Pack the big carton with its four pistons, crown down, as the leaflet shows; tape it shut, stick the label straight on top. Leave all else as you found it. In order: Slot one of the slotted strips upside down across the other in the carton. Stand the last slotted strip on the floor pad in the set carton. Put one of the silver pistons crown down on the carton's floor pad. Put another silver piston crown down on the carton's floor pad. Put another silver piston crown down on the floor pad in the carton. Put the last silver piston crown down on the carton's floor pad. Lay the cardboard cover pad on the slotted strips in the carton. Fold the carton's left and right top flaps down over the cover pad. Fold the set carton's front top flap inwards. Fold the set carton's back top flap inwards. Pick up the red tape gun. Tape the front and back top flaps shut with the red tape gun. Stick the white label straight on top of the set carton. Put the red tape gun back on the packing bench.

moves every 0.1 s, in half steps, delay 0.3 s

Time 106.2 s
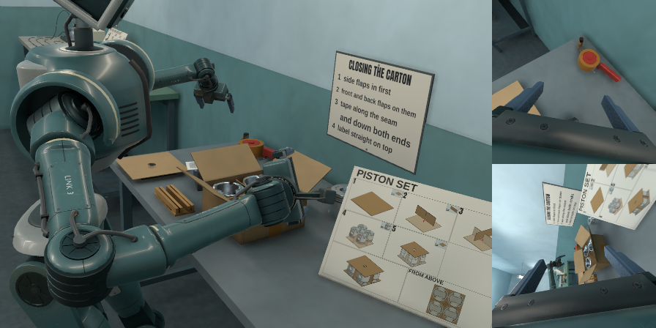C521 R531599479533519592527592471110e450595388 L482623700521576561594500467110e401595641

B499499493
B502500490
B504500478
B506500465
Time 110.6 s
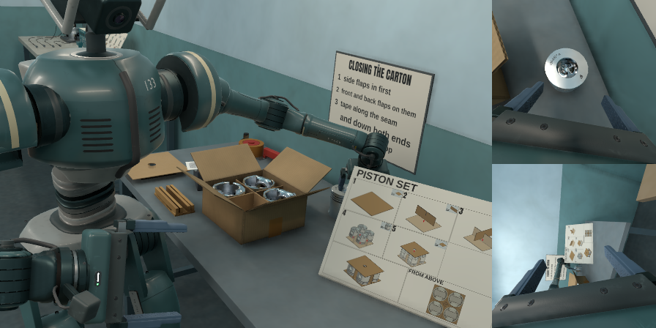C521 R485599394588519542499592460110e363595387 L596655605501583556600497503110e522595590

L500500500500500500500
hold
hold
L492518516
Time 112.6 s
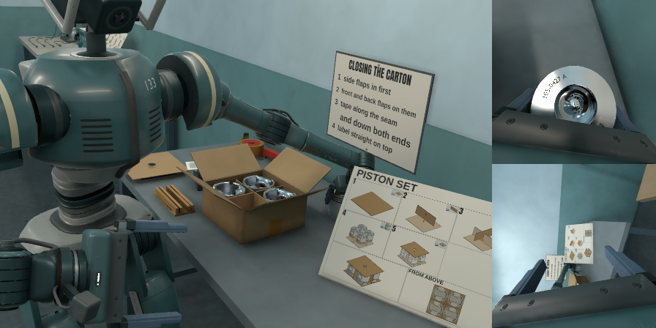C521 R485599394588519542499592460110e363595387 L590675623492582557599500514104e524603583

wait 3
L500500500e506490500
Le509482503
Le511478504
Le511480504
Le512480502
hold
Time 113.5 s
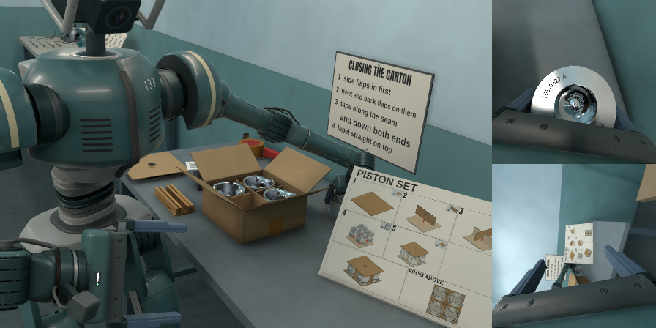C521 R485599394588519542499592460110e363595387 L590675623492582557599500514104e525601583

Le511484499
L502492501
L508468503e510466508
L518436504e513452511
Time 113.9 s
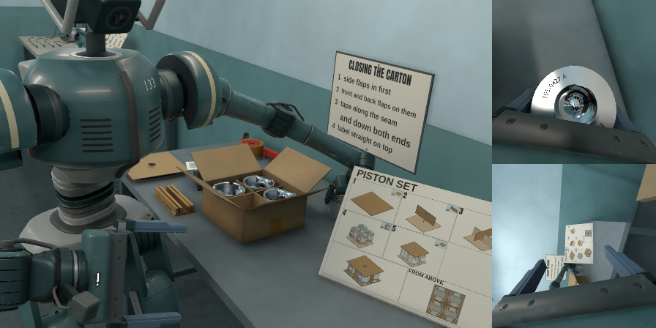C521 R485599394588519542499592460110e363595387 L590675623492582557599500514104e527597584

L526402505
L525384502
L516378501
L506378496
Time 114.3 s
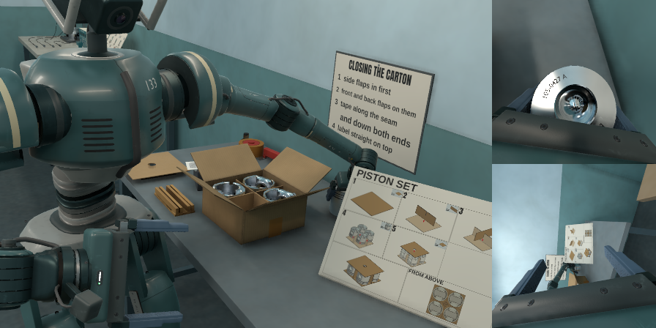C521 R485599395588520542499592460110e363595387 L591670624492582557599500514104e529591585

L491382489
L480384485
L468384483e482372490
L458388480e466386495
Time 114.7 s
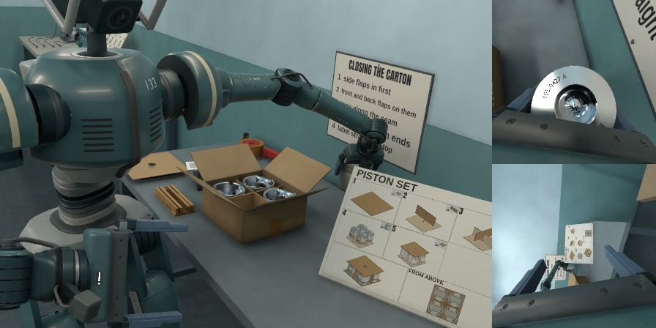C521 R485599395588520542499592460110e363595387 L594644624492582557599500514104e530564588

L450394479e455396495
L443400476e448402491
L433410473e440410490
L426426470e436420491
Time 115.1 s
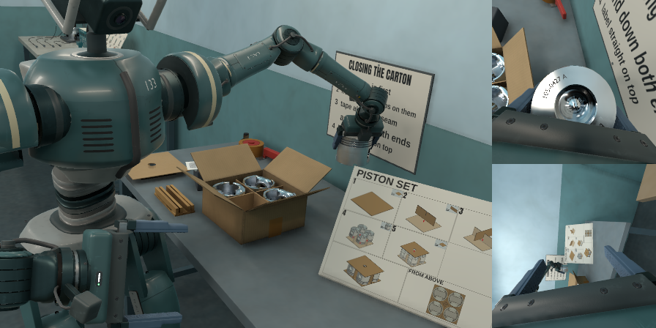C521 R485599395588520542499592460110e363595387 L588624620492582557599500514104e526544587

L424462470e445440494
L431498472e461462495
L454534480
L474548489
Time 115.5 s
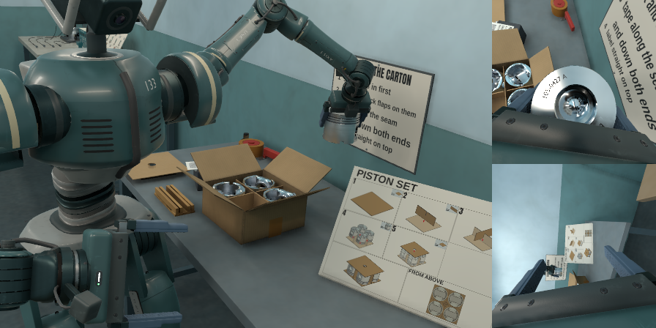C521 R485599395588519542499592460110e363595387 L575606615492582557599500514104e513525585

L489532494
L497506497
hold
hold
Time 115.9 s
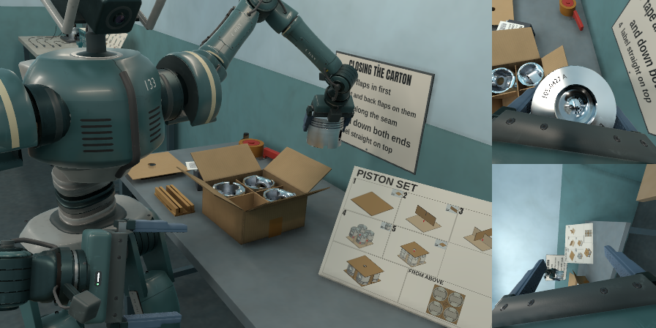C521 R485599395588519542499592460110e363595387 L564612612492582557599500514104e509521585

L501494498
hold
B499500504
B498500513
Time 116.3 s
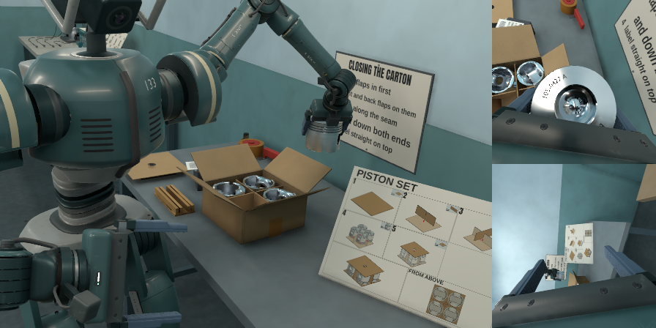C521 R485599395588519542499592460110e363595387 L563614611492582557599500514104e510521585

B496500525
B493499538
B491499550
B490499559
